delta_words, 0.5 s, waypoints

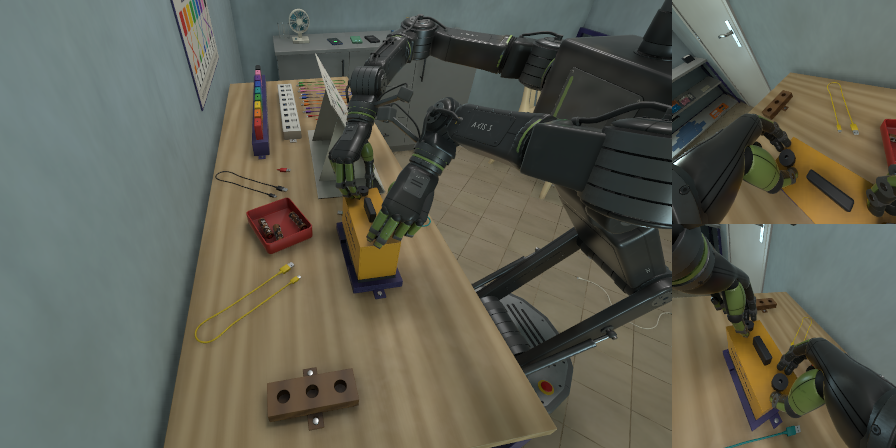R 55 426 592, 24 95 -22, -67 0 -74, 33, tips 15 23 124, 24 70 125, 6 72 126, -10 40 66, -22 39 59. L 81 425 457, -28 95 12, 38 -1 93, 32, tips 15 -23 124, 23 -70 126, 7 -70 125, -10 -40 66, -22 -40 59. Base. Camera 566, 0 67 74, 100 0 0

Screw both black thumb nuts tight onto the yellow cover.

R right 1 near 1 ccw 4 close 1t500500500i500500500m500499500r500500500l500501500 L right 2 down 2 ccw 13 tipright 1 open 1t500500500r500500499l500500500 B500500500
